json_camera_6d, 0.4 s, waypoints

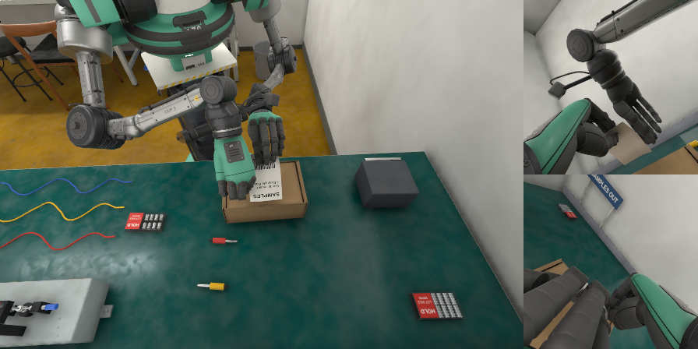R -42 35 558, -5 59 80, 31 77 -55, 0, tips 14 40 124, 21 49 125, 4 50 125, -13 51 121, -28 53 109. L -1 -34 551, 11 99 -13, -4 13 99, 0, tips 15 -40 124, 21 -51 126, 4 -52 125, -12 -52 121, -27 -49 109. Base. Camera 606, -1 -58 -81
{"right": {"position": [-0.042, 0.035, 0.558], "rotation": [0.949, -0.224, 0.222, 0.312, 0.773, -0.553], "gripper": 0.000, "thumb": [0.014, 0.040, 0.124], "index": [0.021, 0.049, 0.125], "middle": [0.004, 0.050, 0.125], "ring": [-0.013, 0.051, 0.121], "little": [-0.028, 0.053, 0.109]}, "left": {"position": [-0.001, -0.034, 0.551], "rotation": [-0.993, 0.106, -0.058, -0.044, 0.132, 0.990], "gripper": 0.000, "thumb": [0.015, -0.040, 0.124], "index": [0.021, -0.051, 0.126], "middle": [0.004, -0.052, 0.125], "ring": [-0.012, -0.052, 0.121], "little": [-0.027, -0.049, 0.109]}, "base": [0.000, 0.000, 0.000]}

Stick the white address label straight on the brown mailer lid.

{"right": {"position": [-0.042, 0.033, 0.558], "rotation": [0.949, -0.227, 0.221, 0.313, 0.770, -0.555], "gripper": 0.001, "thumb": [0.015, 0.044, 0.123], "index": [0.022, 0.050, 0.125], "middle": [0.004, 0.050, 0.125], "ring": [-0.013, 0.051, 0.122], "little": [-0.027, 0.054, 0.110]}, "left": {"position": [-0.001, -0.024, 0.581], "rotation": [-0.992, 0.110, -0.062, -0.047, 0.135, 0.990], "gripper": 0.001, "thumb": [0.015, -0.045, 0.122], "index": [0.021, -0.046, 0.123], "middle": [0.004, -0.049, 0.124], "ring": [-0.012, -0.052, 0.121], "little": [-0.027, -0.049, 0.109]}, "base": [0.000, 0.000, 0.001]}
